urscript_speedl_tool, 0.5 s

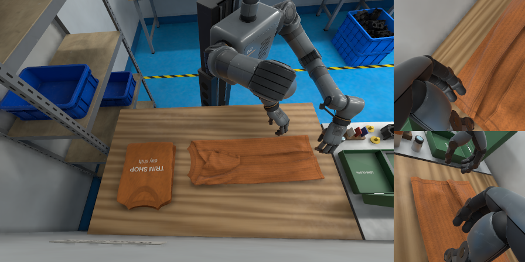R 342 820 461, -1 100 1, 70 1 -71, 36, tips 17 20 124, 26 73 124, 6 73 124, -15 73 121. L 539 845 363, 0 100 0, 38 0 93, 35, tips 16 -21 123, 26 -73 124, 6 -73 124, -15 -73 121. Base. Camera 957, -7 87 48, 100 8 0

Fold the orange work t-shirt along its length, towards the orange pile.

speedl(in_tool([0.000, 0.000, 0.000, 0.00, 0.00, 0.00]), a=5) # right
rq_move(159) # right
set_thumb([0.000, 0.000, 0.000]) # right
set_index([0.000, 0.000, 0.000]) # right
set_middle([0.000, 0.000, 0.000]) # right
set_ring([0.000, 0.000, 0.000]) # right
speedl(in_tool([0.023, 0.049, 0.032, 0.00, 0.01, 0.64]), a=5) # left
rq_move(160) # left
set_thumb([0.000, 0.000, 0.000]) # left
set_index([0.000, 0.000, 0.000]) # left
set_middle([0.000, 0.000, 0.000]) # left
set_ring([0.000, 0.000, 0.000]) # left
set_base([0.000, 0.000, 0.000])
